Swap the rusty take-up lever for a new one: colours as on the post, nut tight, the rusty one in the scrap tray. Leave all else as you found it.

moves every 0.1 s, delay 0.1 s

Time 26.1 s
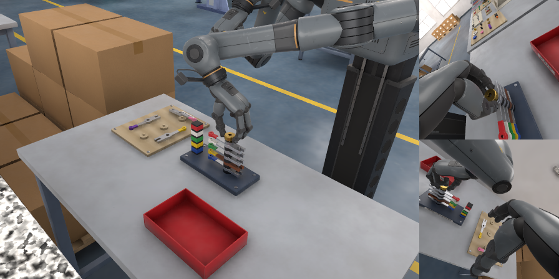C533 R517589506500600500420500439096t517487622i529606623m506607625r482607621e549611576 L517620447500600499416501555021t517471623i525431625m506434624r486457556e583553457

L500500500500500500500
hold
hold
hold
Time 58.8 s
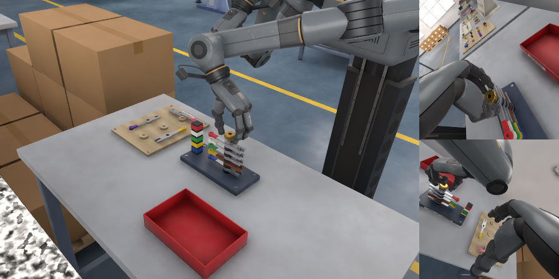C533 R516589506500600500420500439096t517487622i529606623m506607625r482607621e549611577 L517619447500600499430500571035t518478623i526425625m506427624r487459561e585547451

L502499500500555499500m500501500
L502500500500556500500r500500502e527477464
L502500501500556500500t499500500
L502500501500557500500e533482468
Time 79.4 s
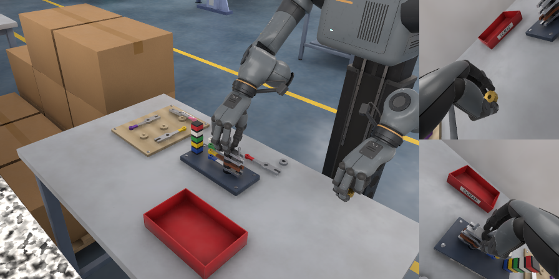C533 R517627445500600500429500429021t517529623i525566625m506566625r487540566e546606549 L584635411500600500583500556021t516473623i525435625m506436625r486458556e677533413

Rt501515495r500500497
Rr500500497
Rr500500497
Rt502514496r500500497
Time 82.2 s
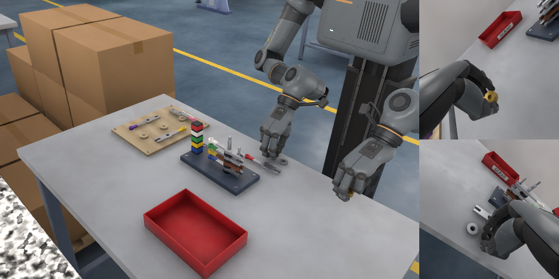C533 R552648467500600500429500429019t517530623i525565625m506564624r487542557e560617573 L584635411500600500583500556021t517473623i525435625m506436625r486458556e677533413

hold
hold
R500500500t500511497i500494498m500494498r500501500
R500500500500499500500t500504499i500498499m500498499r500501500
Rt500499500i500501500m500501500r500499500
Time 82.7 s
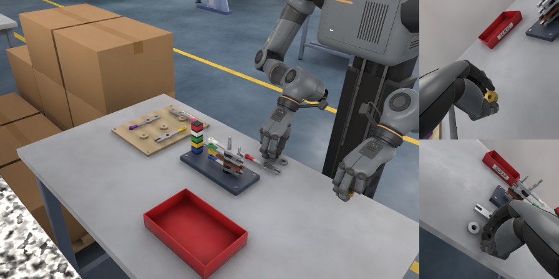C533 R552649467500600500429500429019t517529623i525565624m506564624r486542557e560617573 L584635411500600500583500556021t517473623i525435625m506436625r486458556e677533413

Rt500499500i500501500m500501500r500499500
Rt500498500i500502500m500502500
R500499500t500498500i500502500m500502500
R500494500t500494500i501506500m500507500r500500502
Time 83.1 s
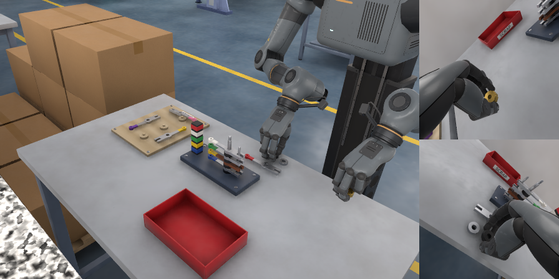C533 R552649467500600500430500429024t517527623i525567624m506566624r487542557e560617573 L584635411500600500583500556021t517473623i525435625m506436625r486458556e677533413

R500486500r500499505
R500476500r500498506
R500467500r500499506
R498459499r500500505
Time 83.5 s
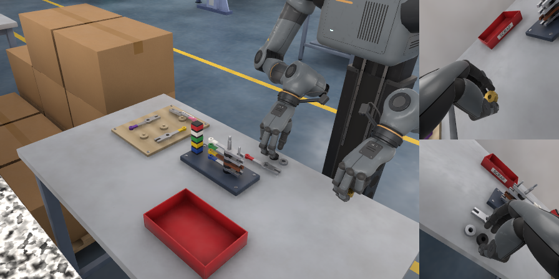C533 R552643467500600499430500429034t517522623i526572624m506573625r487541561e559617572 L584635411500600500583500556021t517473623i525435625m506436625r486458556e677533413

R495455498e490495482
R489456494r500500502e486492477
R481460489
R473468484
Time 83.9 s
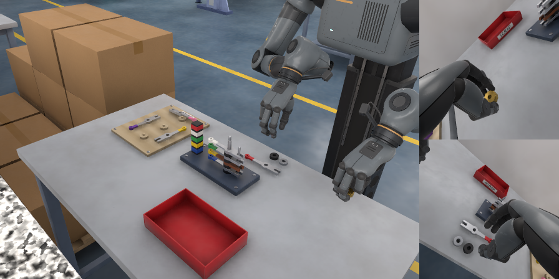C533 R550624465500600499430500429035t517521623i526572624m506573625r487540566e555615565 L584634411500600500583500556021t517473623i525435625m506436625r486458556e677533413

R466476479
R461484477
R460488476500501500500
R459491476
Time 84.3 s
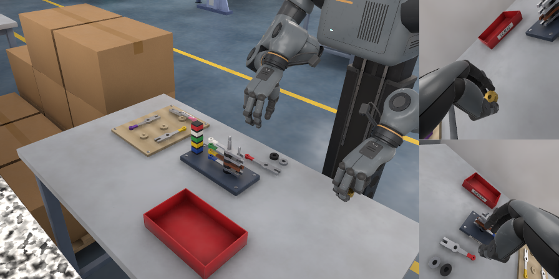C533 R534613456501600500430500429035t517521623i526572624m506573625r487540566e548608551 L584635411500600500583500556021t517473623i525435625m506436625r486458556e677533413

R460494477500501501500
R468504481
R478515486
R488523493
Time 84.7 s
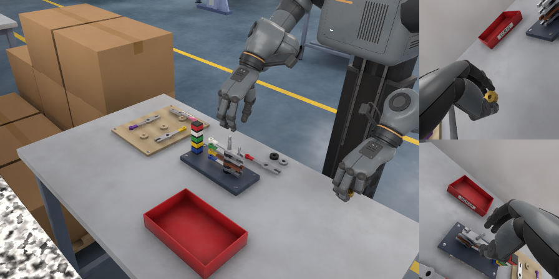C533 R520611447500600501429501429035t517521623i526572624m506573625r487540566e544603546 L584635411500600500583500556021t517473623i525435625m506436625r486458556e677533413

R496527499
R500529501e503507510
R501528501e503506509
R501521500 Lt500484496
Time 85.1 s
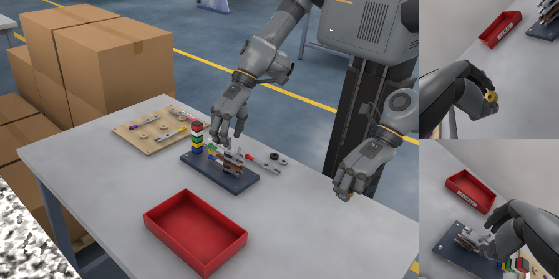C533 R517622446500600501429500429035t517521623i526572624m506573625r487540566e545605548 L584635411500600500583500556021t517473623i525435625m506436625r486458556e677533413

R500514500
R500507501
hold
hold
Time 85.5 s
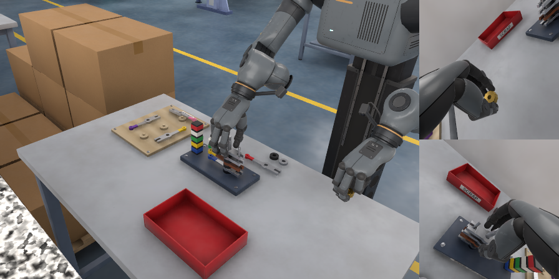C533 R516629446500600500429500429035t517521623i526572624m506573625r487540566e546606549 L584635411500600500583500556021t515473623i525435625m506436625r486458556e677533413

hold
R500501500t500502500i500498500m500497500
R501502499t500504500i500496500m500495500 Lt503484496
Rm500495500
R500500500i500496500m500495500
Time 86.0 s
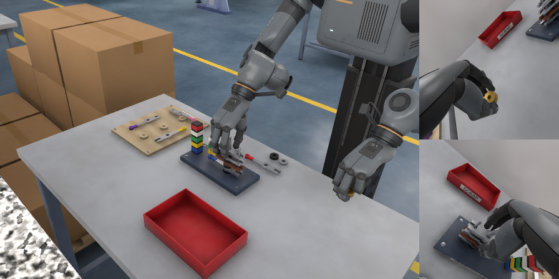C533 R517630445500600500429500429031t517523623i526571624m506570625r487540566e546606549 L584635411500600500583500556021t515473623i525435625m506436625r486458556e677533413

Rt500503500i500496500m500495500
Ri500496500m500495500
Rt500503500i500496500m500498500
Rt500503501i500501500m500501500
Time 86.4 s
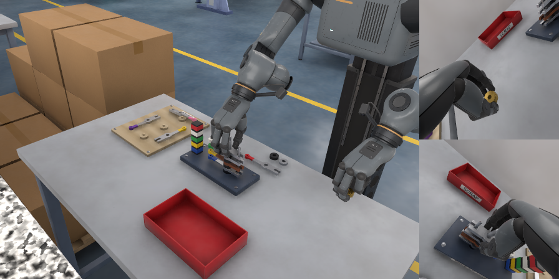C533 R517630445500600500429500429023t517526623i525566625m506565625r487540566e546606549 L584635411500600500583500556021t516474623i525435625m506436625r486458556e677533413

hold
Rt500504499i500497499m500496498
Rt501509497i499493498m500492497r500500497
R500499500t501514495i499490497m500489496
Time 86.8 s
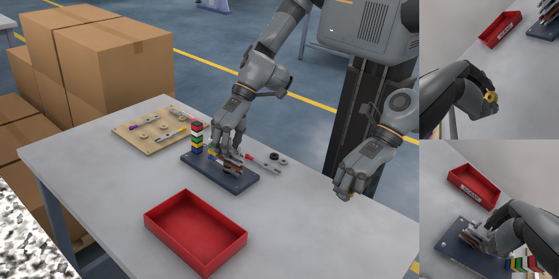C533 R517630445500600500429500429022t517528624i525567624m506566625r487540566e546606549 L584635411500600500583500556021t516474623i525435625m506436625r486458556e677533413

R500494500i499491498m500491497r500500497
R501487501t501514496r500500497
R501478501r500500497
R500472500r500500497
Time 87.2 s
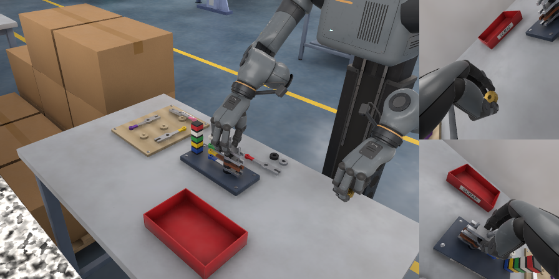C533 R517627445500600500429500429018t517529623i525565624m506563624r487540563e546606549 L584635411500600500583500556021t516474623i525435625m506436625r486458556e677533413

R500468500r500500497
R501468502
R501474512r500501498
R503483523500501500500
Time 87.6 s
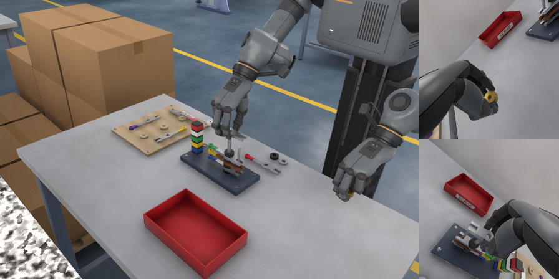C533 R517614446500600500429500430018t516529623i525564624m506563624r487540559e544603546 L584635411500600500583500556021t516474623i525435625m506436625r486458556e677533413

R504498535500503500500
R505511543500504499500t502514496r500501499e506515538
R506519545500504499500
R506523543501503500500
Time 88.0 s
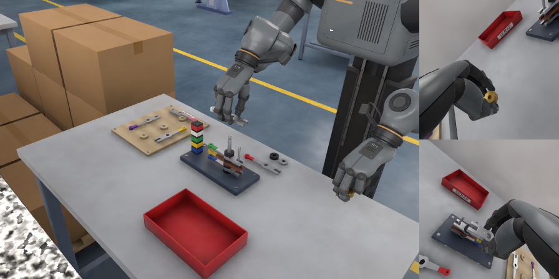C533 R519613462500600499426500433018t516529623i525564624m506563624r487542557e546609561 L584635411500600500583500556021t516474623i525435625m506436625r486458556e677533413

R505531537501502500500
R504537529500502500500
R503544519
R502546510
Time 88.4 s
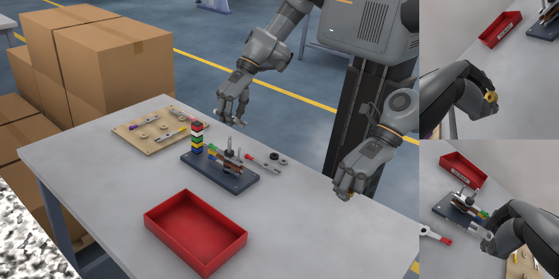C533 R521628477500600499424500435018t516529623i525564624m506563624r487542557e554613577 L584635411500600500583500556021t516474623i525435625m506436625r486458556e677533413

R501544504501500500500
R501538501
R500528500
R500518500
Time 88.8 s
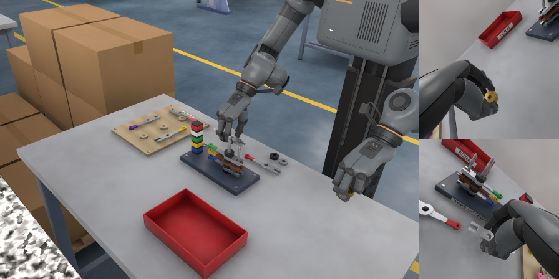C533 R521645478500600500424500435018t516529623i525564624m506563624r487542557e558615581 L584635411500600500583500556021t516474623i525435625m506436625r486458556e677533413

R500509501
hold
Lt503484495m500507497
hold
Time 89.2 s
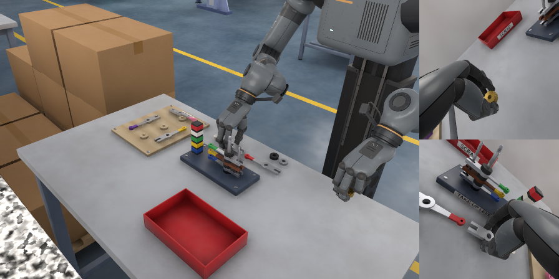C533 R521648478500600500424500435018t516529623i525564624m506563624r487542557e559615582 L584634411500600500583500556021t516474623i525435625m506436625r486458556e677533413

Rt502511497i500494498m500494498
Rt501504499i500498499m500498499
R500500500500499500500t500499500i500501500m500501500
Rt500499500i500501500m500501500
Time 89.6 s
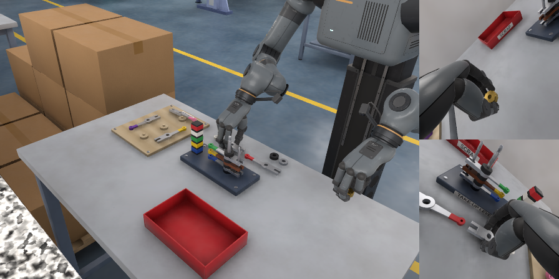C533 R521649478500600500424500435019t517529623i525564624m506563624r487542557e559615582 L584635411500600500583500556021t517473623i525435625m506436625r486458556e677533413

Rt500498500i500502500m500502500
Rt500498500i500503500m500502500
R500499500t500494500i501506500m500507500r500499501
R500494501t500492500i501507500m500508500r500499505
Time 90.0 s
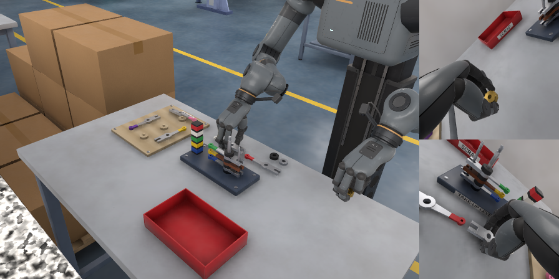C533 R521648478500600500425500434023t516527623i525567624m506566624r487542557e558615582 L584635411500600500583500556021t517473623i525435625m506436625r486458556e677533413

R500486500t500495500i500505500m500505500r500499505e494497500
R500474500i500502500m500502500r500499506
R500465500r500499505
R499457498
